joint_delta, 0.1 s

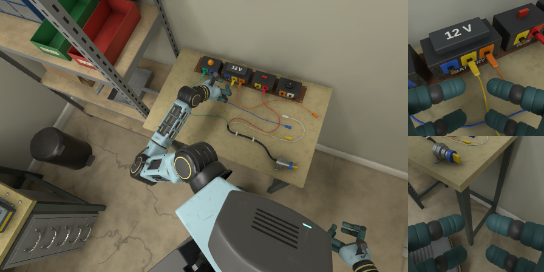R joints -57 63 22 141 94 -35 35, 315 -165 81, 35 74 -57, 91 -42 0, 18, tips 19 -17 109, 19 17 109, -19 17 109, -19 -17 109. L joints -45 25 47 124 61 -50 71, 368 501 72, 77 6 -64, 6 -100 -3, 18, tips 19 17 109, 19 -17 109, -19 -17 109, -19 17 109. Torso joints 679. Base. Camera 73 74 983, 9 32 -94, 79 -61 -13

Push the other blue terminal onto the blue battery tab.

Rt500500500i500500500m500499500r500500500 L516550428526527480460499t500500500i500500500m500500500r500500500 B500500500
